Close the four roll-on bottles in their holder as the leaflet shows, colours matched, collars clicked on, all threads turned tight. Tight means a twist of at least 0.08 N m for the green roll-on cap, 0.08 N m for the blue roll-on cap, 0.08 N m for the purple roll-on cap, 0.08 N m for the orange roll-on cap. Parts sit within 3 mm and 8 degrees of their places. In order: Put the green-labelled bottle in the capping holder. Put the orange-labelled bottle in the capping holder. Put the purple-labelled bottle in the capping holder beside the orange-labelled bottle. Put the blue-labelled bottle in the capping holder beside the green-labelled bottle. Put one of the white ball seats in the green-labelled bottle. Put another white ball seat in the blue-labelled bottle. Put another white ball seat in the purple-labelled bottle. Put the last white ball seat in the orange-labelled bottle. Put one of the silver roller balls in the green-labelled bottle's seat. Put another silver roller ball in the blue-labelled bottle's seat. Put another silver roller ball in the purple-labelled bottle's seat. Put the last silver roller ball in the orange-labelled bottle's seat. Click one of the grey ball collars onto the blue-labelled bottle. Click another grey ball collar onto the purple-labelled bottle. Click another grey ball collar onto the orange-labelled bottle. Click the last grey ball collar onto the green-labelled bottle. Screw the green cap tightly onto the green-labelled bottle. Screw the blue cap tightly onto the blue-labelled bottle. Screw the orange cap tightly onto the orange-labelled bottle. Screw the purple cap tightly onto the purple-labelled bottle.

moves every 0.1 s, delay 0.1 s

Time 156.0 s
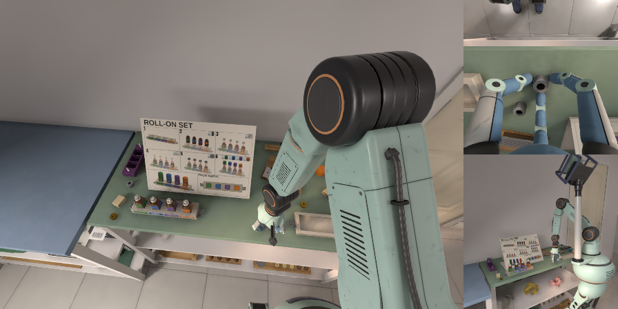C552 R533687316500600500419500558033t500476647i522513646m479512647e539539301

Rt500505500i496498500m504498500
Rt500505500i496498500m504498500
Rt500505500i496498500m504498500
Rt500502499i498498499m503498499
Rt500505497i493496496m507496496
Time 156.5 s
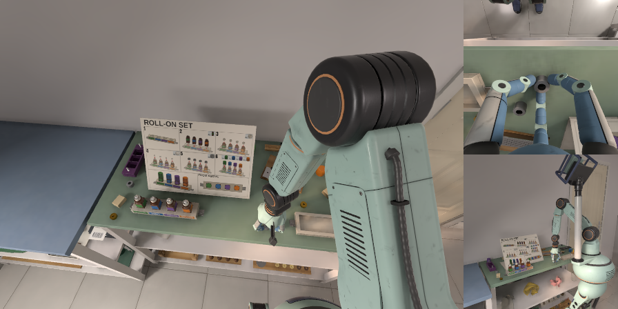C552 R533687316500600500419500558024t500482647i518511647m483510647e539539301

Rt500506496i492495495m509495495
R500497500m508495496
R500490500i493496497
R500485500
R500483500
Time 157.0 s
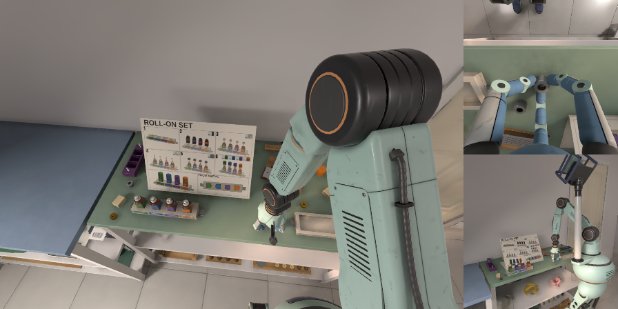C552 R533685316500600500419500558022t500482646i518510646m484510646e540537299

R500486499
hold
hold
hold
hold
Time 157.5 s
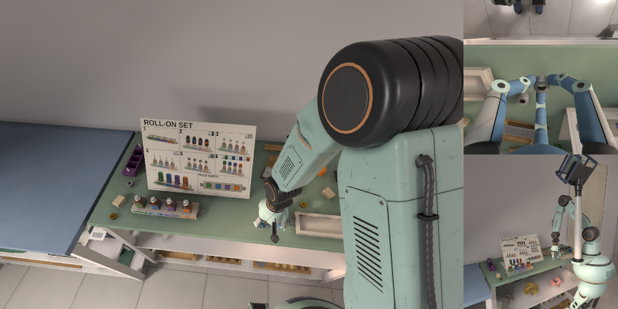C552 R533680316500600500419500558022t500482646i518510646m484510646e541533295

R489492502
R477483504
R468476506
R461472507
R459470507
